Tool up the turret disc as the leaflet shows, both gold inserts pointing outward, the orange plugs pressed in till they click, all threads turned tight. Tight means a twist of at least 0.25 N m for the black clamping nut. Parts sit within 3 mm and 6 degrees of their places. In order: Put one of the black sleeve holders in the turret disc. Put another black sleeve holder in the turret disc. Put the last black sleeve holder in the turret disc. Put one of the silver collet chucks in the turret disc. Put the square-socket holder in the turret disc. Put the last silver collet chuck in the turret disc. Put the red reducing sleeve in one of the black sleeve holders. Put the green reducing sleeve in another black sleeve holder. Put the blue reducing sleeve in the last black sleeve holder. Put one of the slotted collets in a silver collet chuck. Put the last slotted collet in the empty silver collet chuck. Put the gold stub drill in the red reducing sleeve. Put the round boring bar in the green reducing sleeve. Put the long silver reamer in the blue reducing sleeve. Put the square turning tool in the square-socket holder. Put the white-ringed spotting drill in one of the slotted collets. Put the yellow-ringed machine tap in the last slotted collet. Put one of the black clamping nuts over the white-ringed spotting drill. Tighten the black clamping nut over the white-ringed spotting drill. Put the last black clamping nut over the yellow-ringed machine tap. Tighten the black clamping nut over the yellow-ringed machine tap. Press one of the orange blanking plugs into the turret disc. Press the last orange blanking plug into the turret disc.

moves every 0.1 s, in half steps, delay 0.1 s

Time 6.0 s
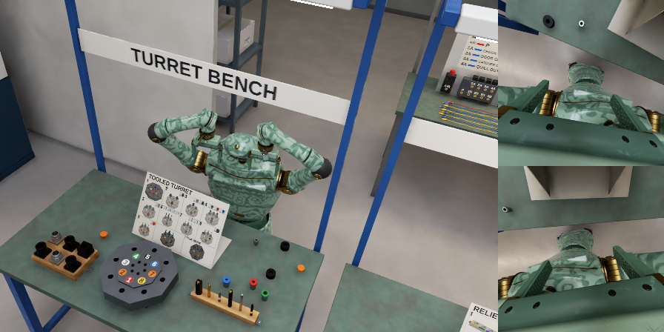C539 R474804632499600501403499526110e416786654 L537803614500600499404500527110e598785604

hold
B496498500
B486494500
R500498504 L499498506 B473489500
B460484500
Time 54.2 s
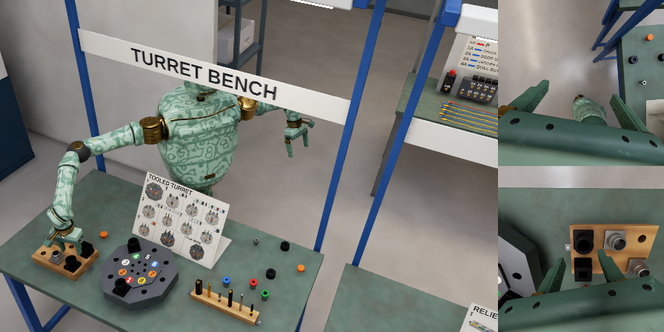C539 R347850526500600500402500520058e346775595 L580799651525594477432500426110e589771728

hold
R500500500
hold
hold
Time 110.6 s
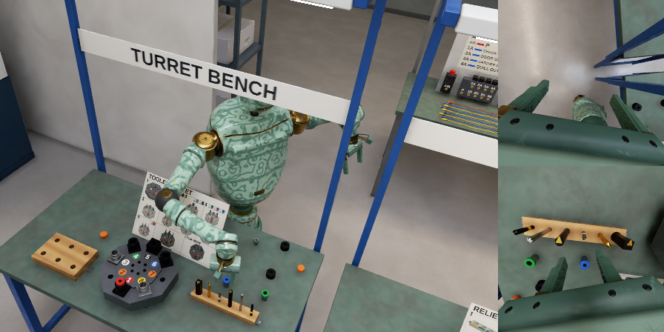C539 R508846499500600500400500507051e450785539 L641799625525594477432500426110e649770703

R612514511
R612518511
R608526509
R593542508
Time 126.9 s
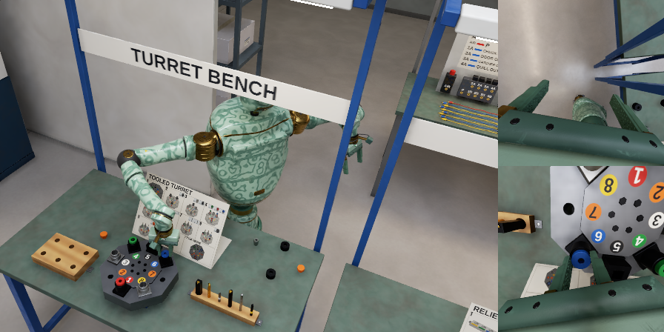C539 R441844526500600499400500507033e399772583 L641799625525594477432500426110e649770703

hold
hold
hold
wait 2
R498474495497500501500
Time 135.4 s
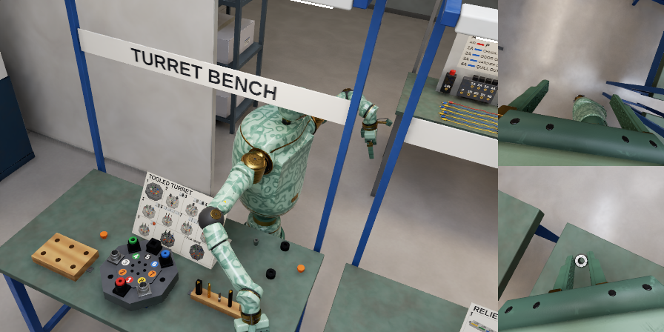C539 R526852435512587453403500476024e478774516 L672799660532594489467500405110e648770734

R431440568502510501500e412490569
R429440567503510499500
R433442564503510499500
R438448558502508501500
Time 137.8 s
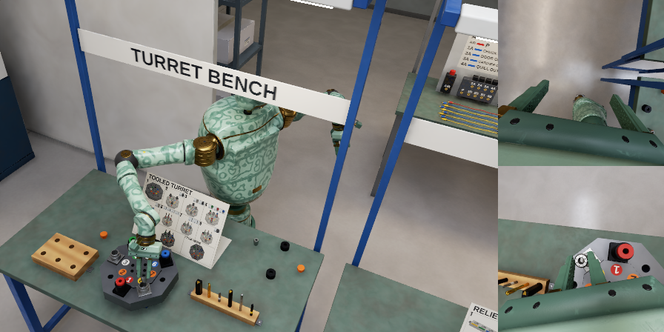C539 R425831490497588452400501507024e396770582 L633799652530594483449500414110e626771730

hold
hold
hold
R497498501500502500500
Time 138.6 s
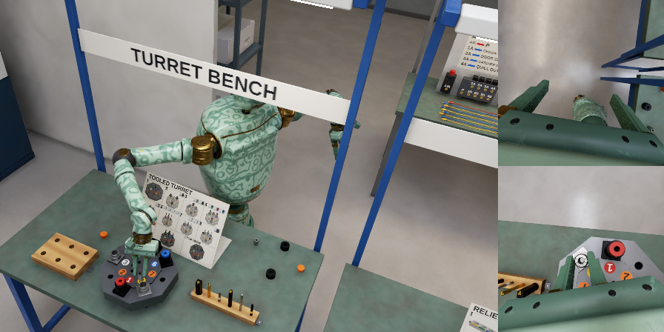C539 R424831490496588452400500508024e396770581 L633799652529594483448500414110e626771730

hold
R504514497
R508528493503500499500
R508530493
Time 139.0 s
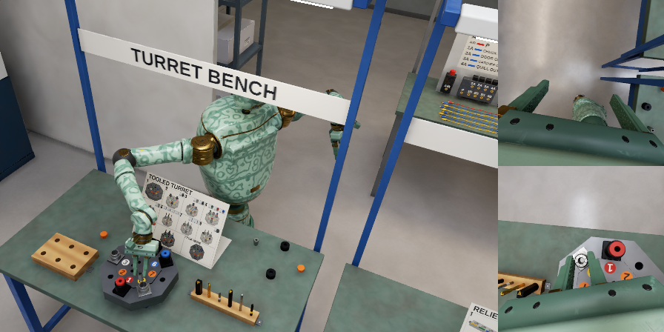C539 R425833490496588452400500508024e396770580 L633799652529594483448500414110e626771730

R504526497
R502514501
hold
hold
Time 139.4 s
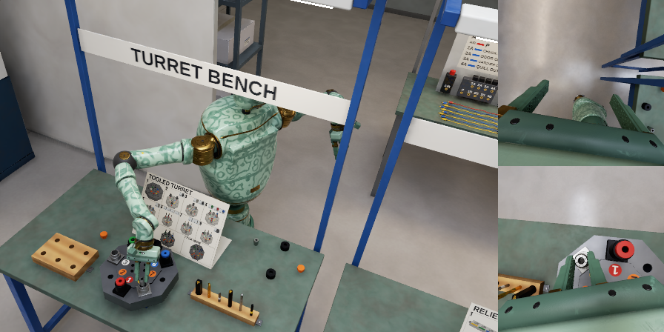C539 R426838489497588453400501509024e397770578 L633799652529594483448500414110e626771730

hold
R498502499
R498506499
R500510500
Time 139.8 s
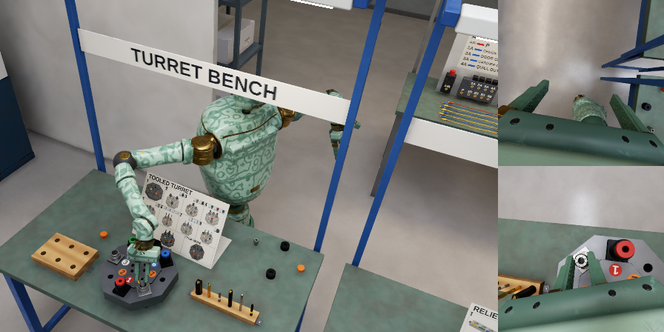C539 R426839489497588453400501508024e397770578 L633799652529594483448500414110e626771730

R500512500
R500516500
R499520502
R501520503
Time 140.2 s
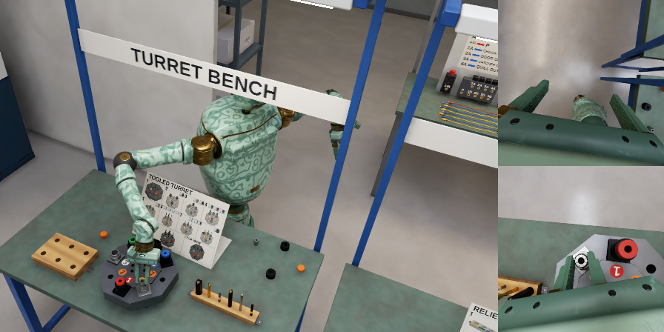C539 R426842489496588453400501509024e397770577 L633799652529594483448500414110e626771730

R502518501
R500512500
R500504500
hold
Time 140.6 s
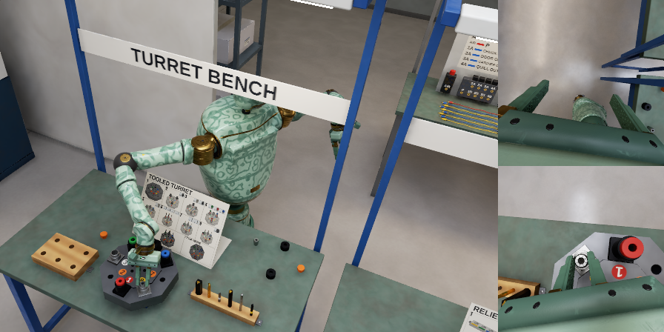C539 R426845489496588453400501509024e398771576 L633799652529594483448500414110e626771730

hold
R500500500500500500519
hold
hold
hold
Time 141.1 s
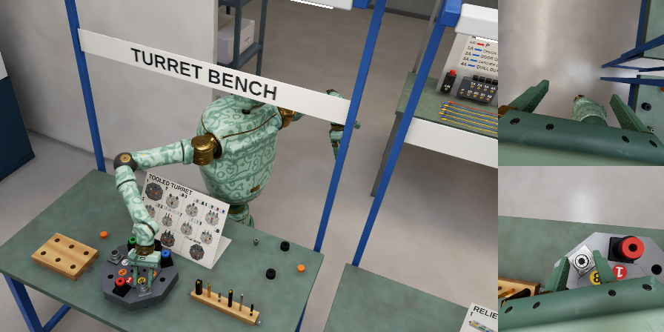C539 R426845489496588453400501509043e398771576 L633799652529594483448500414110e626771730

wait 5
R497498501
hold
hold
R500500500
R502496501
R510476503501498498500e496502507
R525456508503496499500e496500507
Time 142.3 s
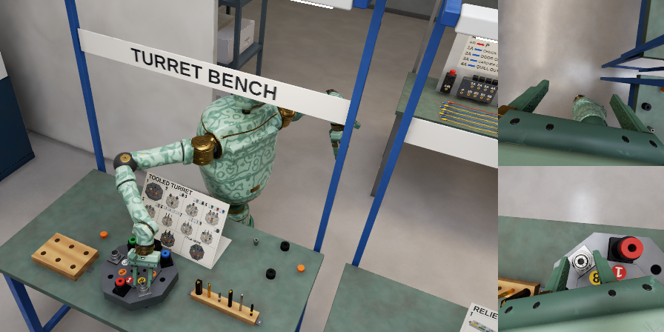C539 R426844489496588453400500508043e397771577 L633799652529594483448500414110e625770730

R558462519507494499500e504498493 Le500502500
R587484527509492500500e510498476
R606506530511492501500e518502462
R610512530512492499500
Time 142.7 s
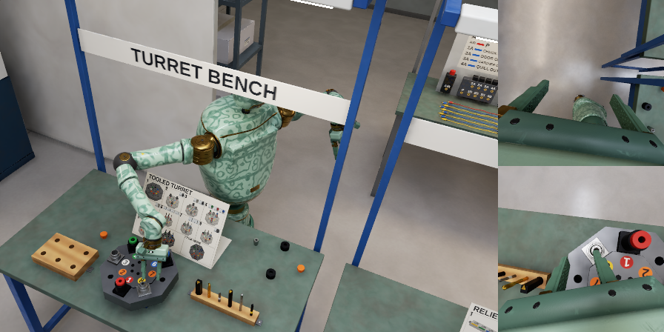C539 R439838493499590457400501504043e399770573 L633799652529594483448500414110e625770730

R609520534512490499500
R607518533510490498500
R608520536512490499500
R608518536512490499500
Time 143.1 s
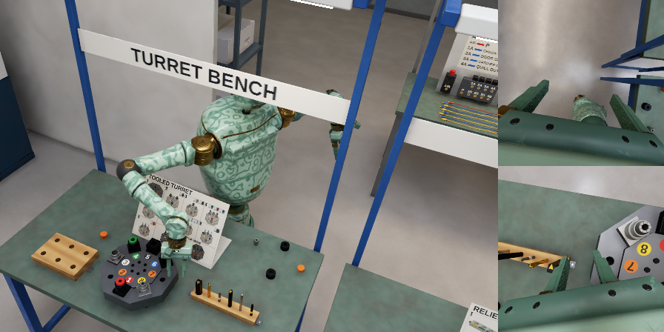C539 R462842500502594465400501497043e406771560 L633799652529594483448500414110e626771730

R609518534511490501500
R607518533511490501500
R606518535511490501500
R606518535511490501500
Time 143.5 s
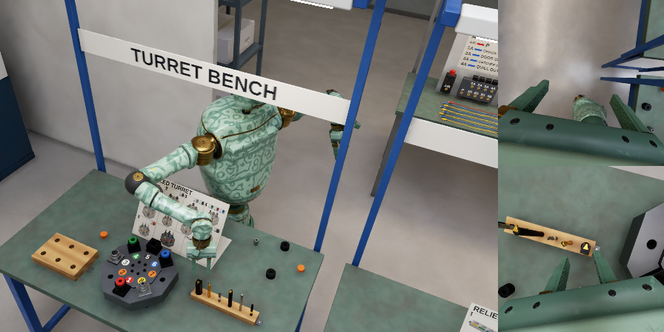C539 R484846507503596472400500490043e419775547 L633799652529594483448500414110e626771730

R609518534511490501500e585516440
R606518535511490501500e588510447
R609516534509490500500e597510451
R606518535511492501500
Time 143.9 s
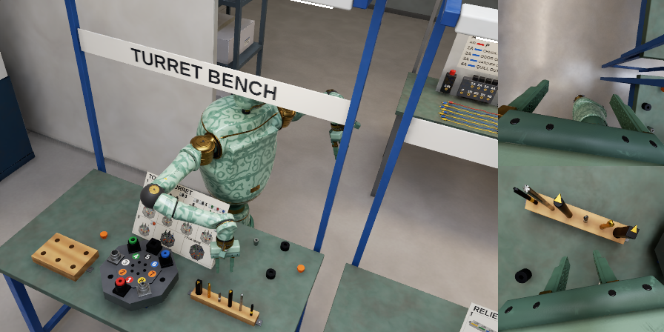C539 R507850514503598480401500483043e438778535 L633799652529594483448500414110e626770730

R606518535511492501500
R606518535511490501500
R606518535511490501500
R606516535511490501500
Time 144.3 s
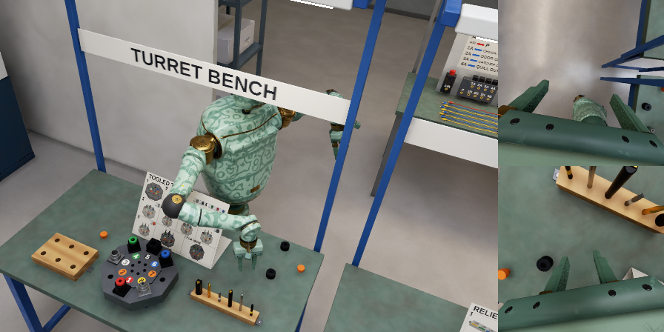C539 R529854522503599488403500477043e460781529 L633799652529594483448500414110e626771730

R606516535509490500500
R604516534509490500500
R598516533508490502500
R591514529508492502500
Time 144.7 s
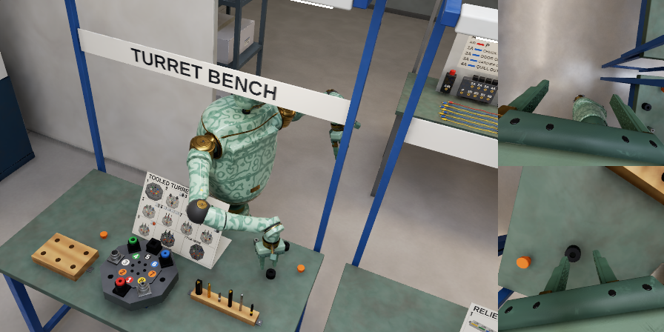C539 R551857529502600495405500470043e482785530 L633799652529594483448500414110e626771730

R573512524506494501500
R553508516504496500500
R528504508
R510500503501498498500
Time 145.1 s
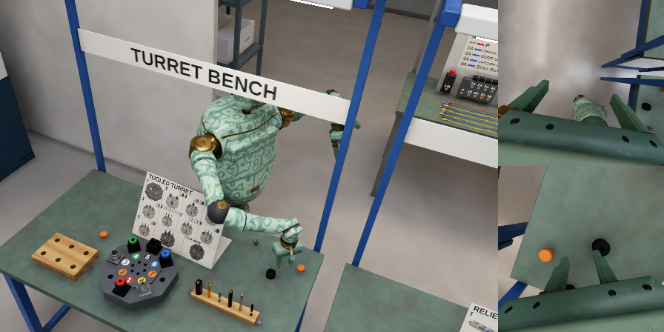C539 R565860533500600500406500466043e494788534 L633799652529594483448500414110e626771730

hold
hold
hold
B497505495
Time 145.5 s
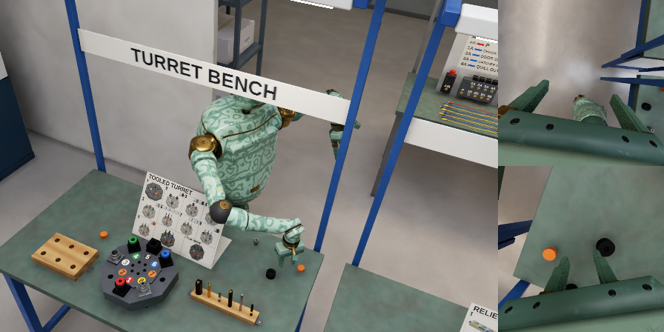C539 R566860533501600500406501466043e494788534 L633799652529594483448500414110e626771730

B493512486
B488521476
B484528468
B482533463
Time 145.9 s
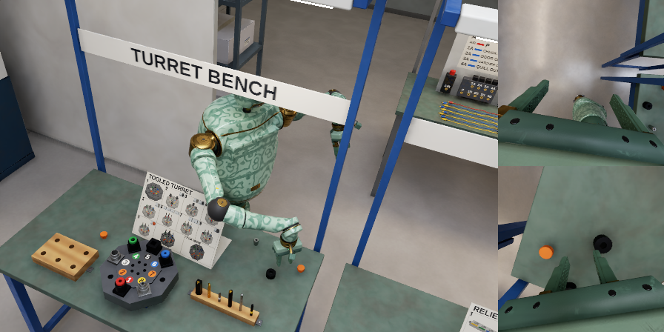C539 R562860537501600500405501470043e490788543 L635799652528594481444501417110e633771731

B481535461
B481534462
B483531466
B486525472
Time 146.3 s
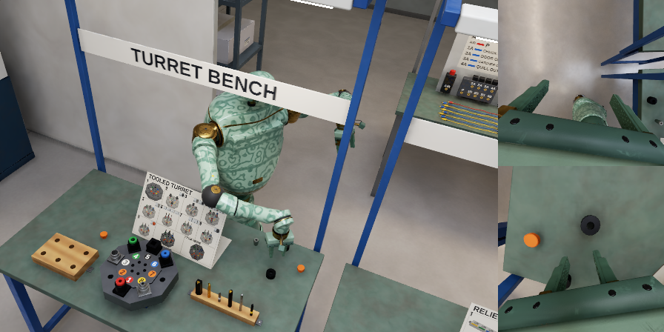C539 R554860547501600500402501481043e483788560 L640799654526594478435500424110e646771731

B491516481
B495508491
B495506493
B491511486
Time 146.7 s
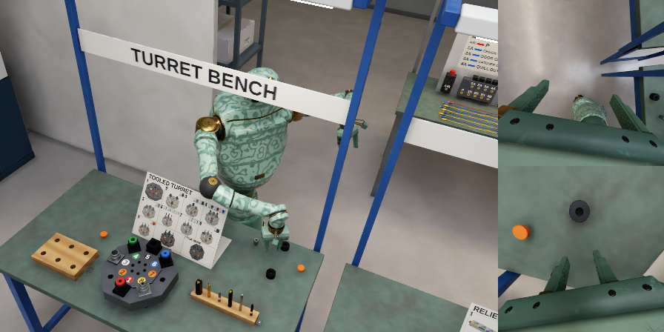C539 R552860552501600500401501486043e481788567 L642799654525594477432500427110e650771732

B484518476
B479525468
B476529462
B474531459
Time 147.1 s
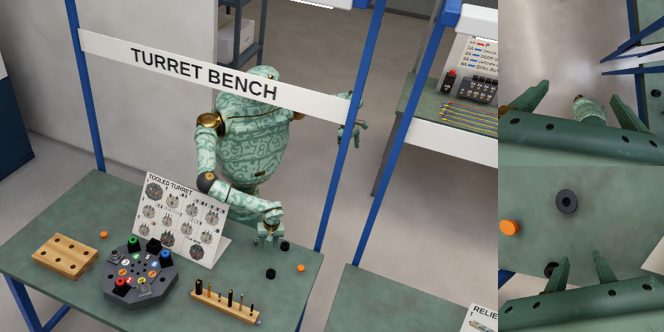C539 R545860560501600500400501493043e476788582 L643799655523594475427500432110e659770732

B474530460
B477527465
B482522472
B488514481
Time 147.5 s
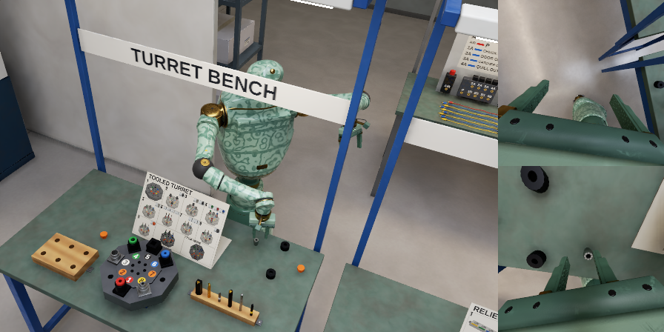C539 R537860572501600500400501504043e471788601 L645799657520594473420500440110e668771731

B494506492
hold
hold
hold
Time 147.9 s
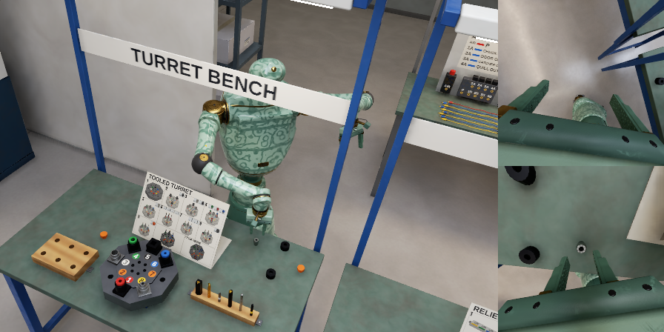C539 R536860575501600500400501506043e471788604 L645799656520594472418500442110e670771731

hold
R501518503
R500536504
R500546504500498500500
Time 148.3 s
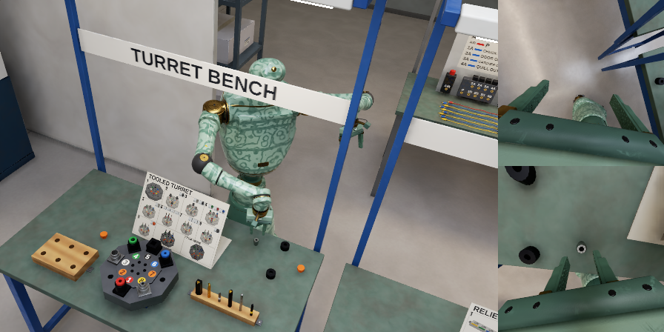C539 R536862575501600500400501506043e471790604 L645799657520594472418500442110e670771731

R501546503
R501542503
R499532502
R499518502
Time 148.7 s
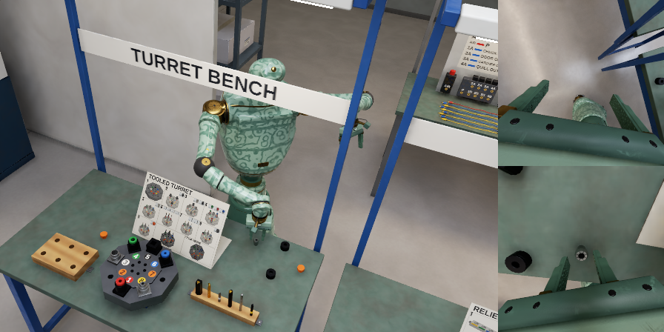C539 R536871576501600500400501505043e473795605 L645799657520594472418500442110e669771731

R500504500500500500500
hold
hold
R499500502500500500460
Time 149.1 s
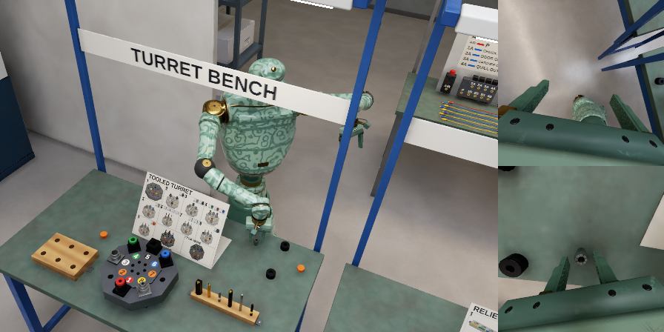C539 R536873576500600500400500505043e473795605 L645799657520594472418500442110e669771731

R499500502500500500460
R499500502500500500460
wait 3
R500498500500500500490
R500498500500500500490
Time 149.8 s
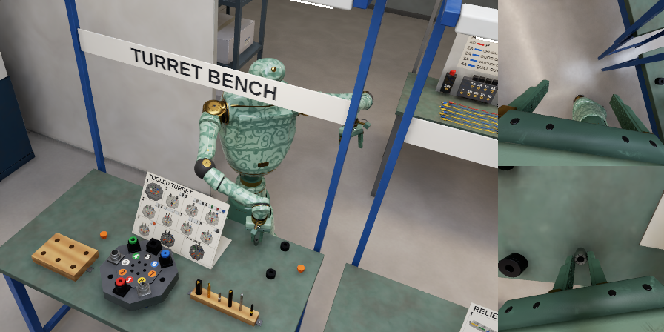C539 R536873576500600500400500505024e473795605 L645799657520594472418500442110e669771731

R500498500500500500490
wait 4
R499476502
R496452503
R490432506
R483426511
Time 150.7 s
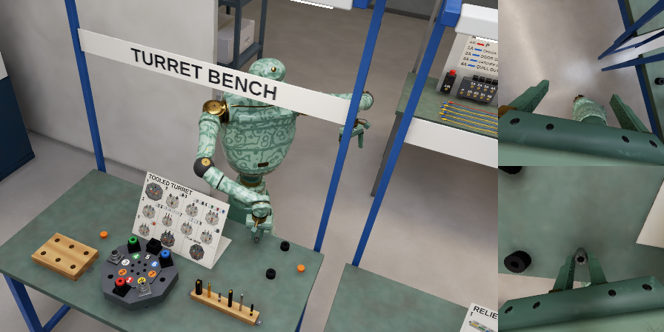C539 R536867576500600500400500505024e470791604 L645799657520594472418500442110e669771731

R479426514
R478434516
R479448514
R484460510
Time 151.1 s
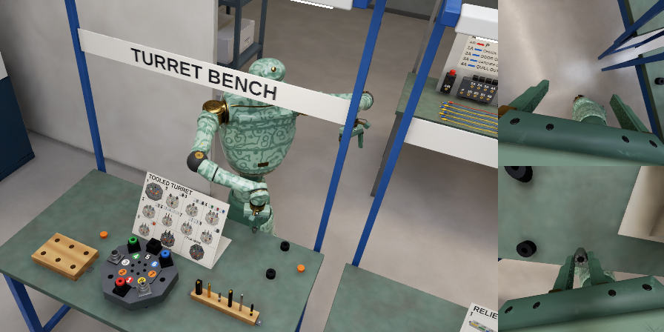C539 R532852579500600499400500505024e463783604 L645799657520594472418500442110e669770731

R491478504
R498492504
hold
R500498500
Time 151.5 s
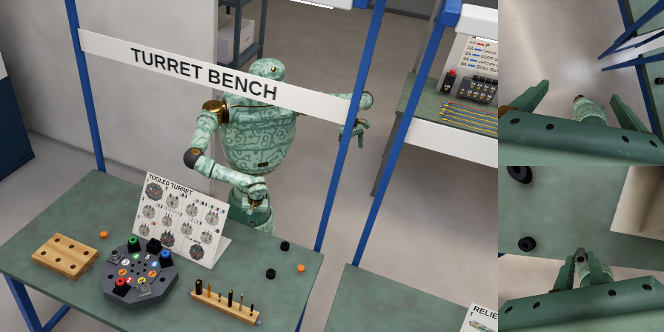C539 R530848580500600500400500505024e462781604 L645799657520594472418500442110e669771731

hold
B502499500
B504498502
B508496504
B511494506
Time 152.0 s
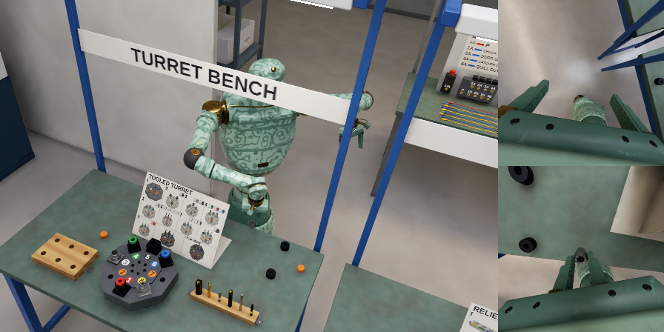C539 R530848578500600500400500505024e462781601 L645799656520594472419500442110e669771730

B515493507
B518491509
B521489511
B523488512
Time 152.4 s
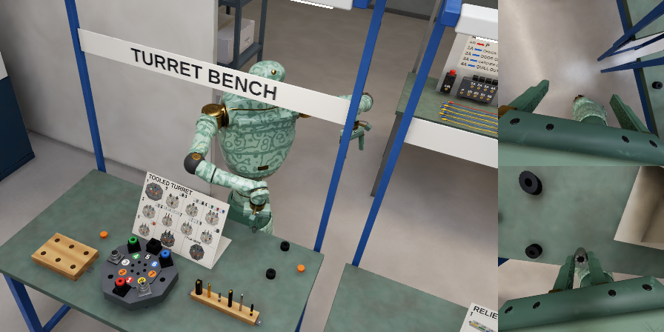C539 R533848570500600500400500502024e464781592 L646799650521594473420500440110e667771725

B525487513
B527487513
B529486514
B530485515
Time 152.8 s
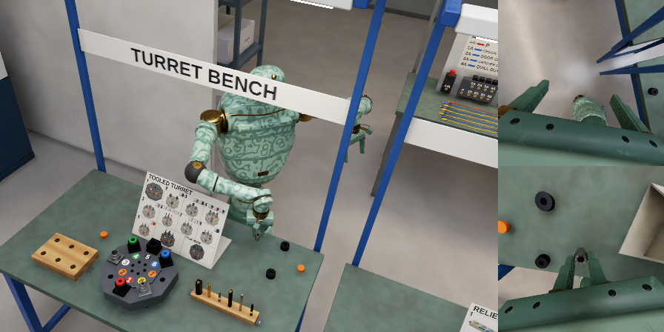C539 R536848558500600500400500498024e467781577 L646799643522594474423500437110e665770718

B531484516
B532484516
B532484516
B531484516
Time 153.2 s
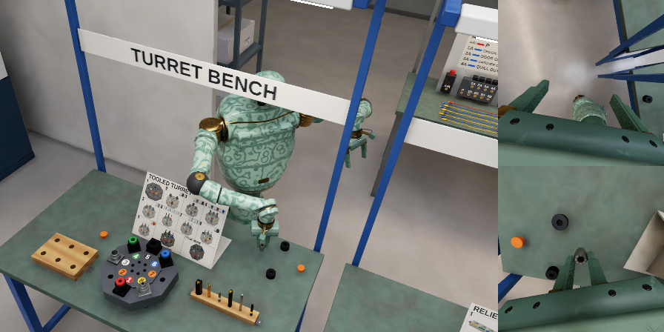C539 R541848544500600500400500494024e471781560 L647799633523594475426500433110e662770710

B530485516
B529485515
B528486514
B526487513
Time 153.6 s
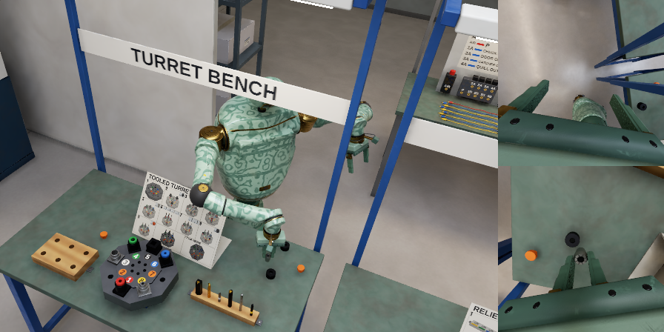C539 R546848531500600500401500489024e476781544 L648799625524594476429500430110e660770702

B524488512
B522489511
B519490509
B516492508
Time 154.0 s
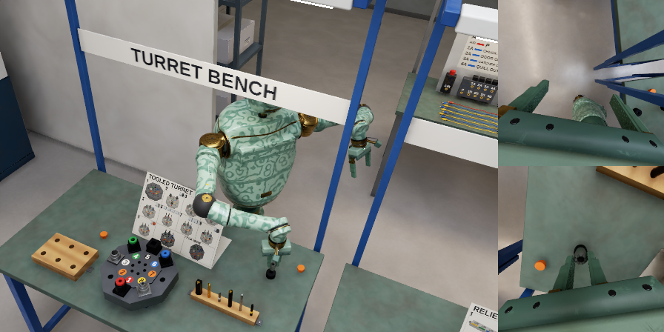C539 R551848521500600500401500486024e479781532 L649799618525594477431500428110e659771696

B512494507
B509495505
B506497503
hold
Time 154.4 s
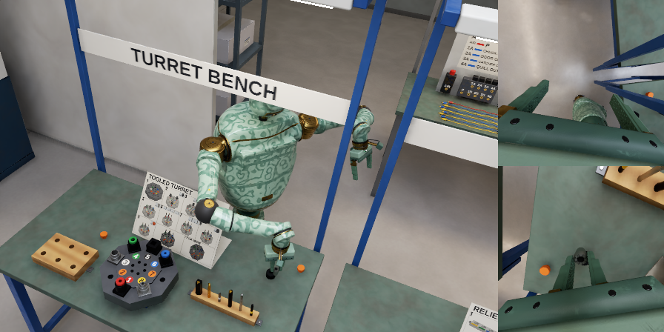C539 R553848517500600500401500484024e481781526 L650799616525594477432500427110e658771693

hold
hold
hold
hold
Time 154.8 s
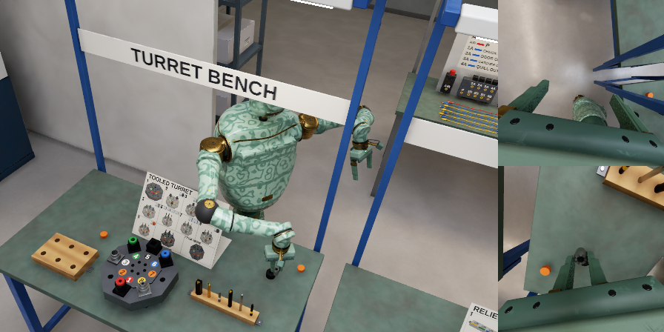C539 R553848517500600500401500484024e482781526 L650799616525594477432500427110e658771693

R471494503
R441490505
R413486507
R399484508
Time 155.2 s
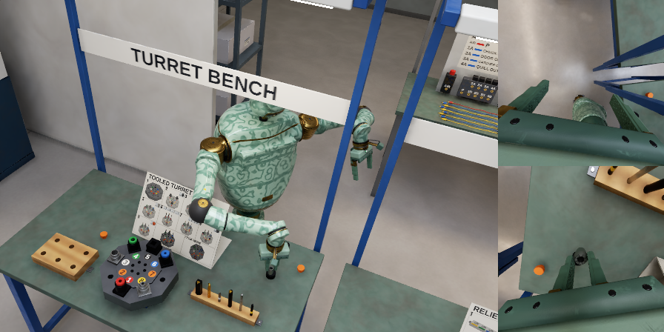C539 R543847518500600500401500484024e471780527 L650799616525594477432500427110e658770693

R390482508
R390482508
R390482508
R389482510
